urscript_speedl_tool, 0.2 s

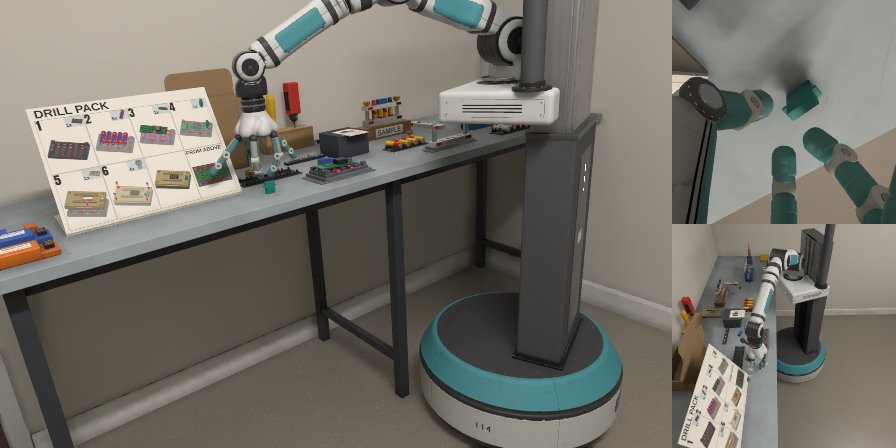R -211 301 1266, 0 100 0, 55 0 -83, 30, tips 0 -25 147, 112 -36 130, 13 18 147, -13 18 147, -113 -37 129. Base. Camera 1183, -3 34 94, 100 8 0

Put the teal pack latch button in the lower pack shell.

speedl(in_tool([0.007, 0.003, 0.006, 0.00, 0.00, 0.00]), a=5)
rq_move(235)
set_thumb([0.000, 0.040, -0.030])
set_index([-0.022, 0.005, 0.021])
set_middle([-0.037, -0.051, -0.028])
set_ring([0.037, -0.051, -0.028])
set_little([0.012, 0.004, 0.009])
set_base([0.000, 0.000, 0.00])
